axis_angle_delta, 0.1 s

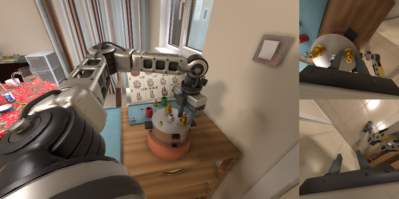R 211 -431 194, 0 0 -100, -66 75 0, 44. L 413 289 168, 0 0 -100, -13 -99 0, 40. Base. Head 55 33. Camera 91 73 487, 48 69 -54, 82 -57 0

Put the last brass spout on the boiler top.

right position: 0.0 0.0 0.0
left position: 0.0 0.0 3.0; rotation: -0.30 -0.46 0.84 0.6
base: 0.0 0.0 0.0
